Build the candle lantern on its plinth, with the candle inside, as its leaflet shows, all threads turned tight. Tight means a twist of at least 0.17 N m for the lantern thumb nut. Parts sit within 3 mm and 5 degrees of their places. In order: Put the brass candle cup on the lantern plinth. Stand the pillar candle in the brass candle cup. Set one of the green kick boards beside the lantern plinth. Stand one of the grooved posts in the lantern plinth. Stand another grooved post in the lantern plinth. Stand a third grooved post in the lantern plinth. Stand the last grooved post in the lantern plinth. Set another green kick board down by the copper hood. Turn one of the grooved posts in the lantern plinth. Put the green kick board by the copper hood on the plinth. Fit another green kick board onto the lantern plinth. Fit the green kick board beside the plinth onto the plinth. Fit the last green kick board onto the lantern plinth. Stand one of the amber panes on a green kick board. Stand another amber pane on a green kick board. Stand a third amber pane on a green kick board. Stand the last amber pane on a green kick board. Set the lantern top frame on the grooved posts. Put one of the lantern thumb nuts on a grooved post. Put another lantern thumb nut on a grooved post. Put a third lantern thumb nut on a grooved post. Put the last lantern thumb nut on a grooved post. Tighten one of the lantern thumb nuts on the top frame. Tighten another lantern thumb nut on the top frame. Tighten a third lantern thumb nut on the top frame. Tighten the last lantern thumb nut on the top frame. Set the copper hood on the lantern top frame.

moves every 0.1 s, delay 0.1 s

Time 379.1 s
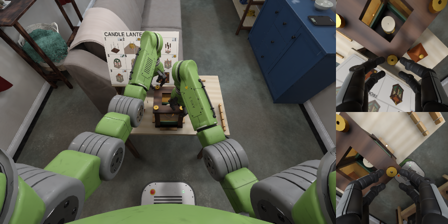C561 R518661343500600500579500438031t519476646i518523647m482524646r482477647e542611270 L486661384500600499424499435031t519524647i518477647m482477647r482523647e469610309

R509499498500438500500e503504500 L496498490501438500500e498503498
R509501499500438500500e502504502 L498501489500438500500
R508502501500440500500 L500502489500440500500
R507504502500450500500 L502504491500450500500
R505502503500463500500 L503502494500463500500
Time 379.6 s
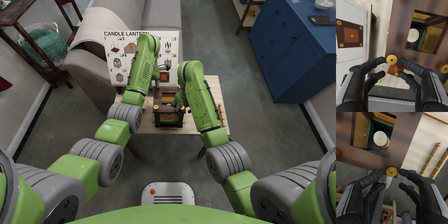C561 R523661343500600500591500542031t519476646i518523647m482524646r482477647e544612269 L484661379500600500524500403031t519524647i518477647m482477647r482523646e467615305

R503501501500479500500 L501501496500480500500
R500500499 L500500497500493500500
hold
hold
hold
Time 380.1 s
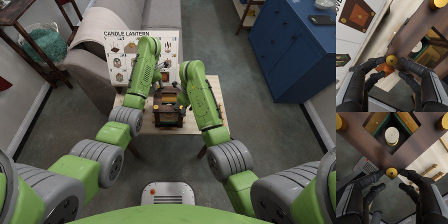C561 R524662344499600500570501571031t519476646i518523647m482524646r482477647e544610270 L485662377500600500556500417031t519524647i518477647m482477647r482523646e467617304

hold
Rt500504500i500494500m500495500r500506500 L500499500t500494500i500506500m500506500r500495500
Rt500510500i500489500m500489500r500511500 Lt500489500i500511500m500511500r500489500
R500499499500501500500t500511500m500489500e499504503 L500498499500501500500t500497499i500505499m500505499r500496499
Rt500501499i500496498m500496498r500504498e499507503 L501498499t500495498i500510497m500509497r500491497e500499502
R500500499500501500500t500504497i500490495m500494496r500506496 L500499499500501500500t500491495i500516493m500512494r500488494e500497500
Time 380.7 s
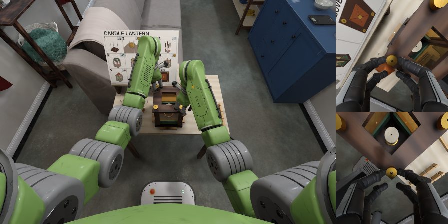C561 R524662344499600500571501570020t519482647i518518648m482515647r482485647e544610270 L485662378500600500555500416021t519518647i518481648m482484647r482516646e467617304

R500500499500503499500t500508495i500484492m500490494r500511494 L500499500500503500500t500490496i500517493m500513495r500487495e500496500
R499499498500511500500i500485494 L500498500500511500500t500489496i500518493m500510496r500490496e500497501
R498498496500521500500t500511496i500485494m500492497r500508497 L499498501501521500500m500505498
R496498496500533500500m500496499 L498498504501533500500
R494499496501543500500m500496499 L499498506500543500500
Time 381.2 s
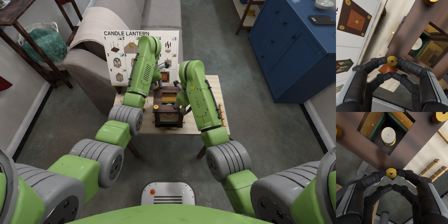C561 R524662343500600499581501558019t519481645i518517646m482507642r482494642e544612270 L485662378500600500541500409019t519517646i518482646m482494642r482507642e467616304

R492499497501551500500 L500498507500552500500
R491499498500556500500 L501498507500556500500
R491498500500558500500 L503498507500558499500
R492499502500559500500 L505499507500559499500
R493499504500559500500 L507498506500559500500
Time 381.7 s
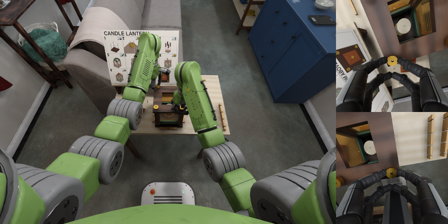C561 R520662343500600500596500472019t519482645i518517646m482507642r482494642e543617271 L485662382500600499454499411019t519518646i518483646m482494642r482507642e468611308

R494499505500559500500 L508498504501558500500
R495499506500559500500 L509498502501558500500
R497499507501559500500 L509499501500559500500
R499499508501558500500e497505512 L510499499500559500500
R501499508500558500500e498499510 L509498496500559500500e503495501
